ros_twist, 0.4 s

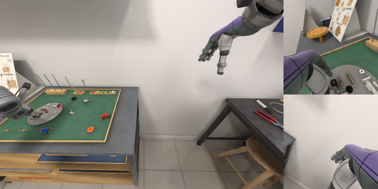R 521 -247 299, 0 0 -100, 100 0 0, 96, tips 15 -12 123, 21 106 124, 4 106 125, -13 107 122. L 498 559 45, 34 -2 -94, -5 -100 0, 16, tips 15 -25 125, 15 -69 126, 7 -44 71, -10 -40 65. Base. Head 0 39. Camera 186 0 427, 78 0 -63, 0 -100 0

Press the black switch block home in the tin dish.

right_twist: {linear: {x: 0.000, y: 0.000, z: 0.000}, angular: {x: 0.00, y: 0.00, z: 0.00}}
right_gripper: {position: 0.096}
right_thumb: {thumb_x: 0.000, thumb_y: 0.000, thumb_z: 0.000}
right_index: {index_x: 0.000, index_y: 0.000, index_z: 0.000}
right_middle: {middle_x: 0.000, middle_y: 0.000, middle_z: 0.000}
right_ring: {ring_x: 0.000, ring_y: 0.000, ring_z: 0.000}
left_twist: {linear: {x: 0.006, y: -0.041, z: 0.009}, angular: {x: -0.04, y: 0.70, z: 0.00}}
left_gripper: {position: 0.017}
left_thumb: {thumb_x: 0.000, thumb_y: 0.000, thumb_z: 0.000}
left_index: {index_x: 0.000, index_y: 0.000, index_z: 0.000}
left_middle: {middle_x: 0.000, middle_y: 0.000, middle_z: 0.004}
left_ring: {ring_x: 0.000, ring_y: 0.000, ring_z: 0.002}
cmd_vel: {linear: {x: 0.000, y: 0.000}, angular: {z: 0.000}}
head: {pan: 0.00, tilt: 0.00}
